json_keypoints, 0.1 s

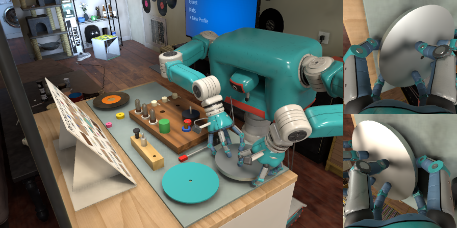R 454 216 36, 5 54 -84, -76 -53 -39, 56, tips 0 -33 123, 35 0 123, 0 36 123, -33 0 123. L 461 318 36, -3 -42 -91, 65 -70 30, 74, tips 0 42 123, 45 0 123, 0 -45 123, -43 0 123. Base. Camera 1015 682 584, -52 -70 -49, -78 62 -6
{"right": {"points": [448.6, 150.5, 136.2, 482.7, 235.8, 50.2, 425.5, 195.8, 21.1], "thumb": [0.0, -33.2, 123.0], "index": [35.4, 0.0, 123.1], "middle": [0.0, 35.7, 123.3], "ring": [-33.2, 0.0, 123.0]}, "left": {"points": [465.4, 368.0, 144.7, 491.8, 284.9, 50.0, 431.0, 350.2, 21.9], "thumb": [0.0, 42.1, 123.1], "index": [45.2, 0.0, 123.0], "middle": [0.0, -44.9, 123.1], "ring": [-42.5, 0.0, 123.1]}, "base": [0.0, 0.0, 0.000]}

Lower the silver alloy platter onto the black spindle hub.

{"right": {"points": [447.3, 148.7, 155.2, 475.9, 230.1, 66.5, 430.1, 198.1, 43.0], "thumb": [0.0, -33.3, 123.0], "index": [30.3, 0.0, 122.3], "middle": [0.0, 29.2, 122.3], "ring": [-33.1, 0.0, 123.1]}, "left": {"points": [464.6, 362.5, 163.4, 486.4, 284.6, 66.4, 435.6, 339.6, 42.6], "thumb": [0.0, 42.2, 123.1], "index": [38.9, 0.0, 123.0], "middle": [0.0, -38.9, 122.1], "ring": [-42.9, 0.0, 123.3]}}
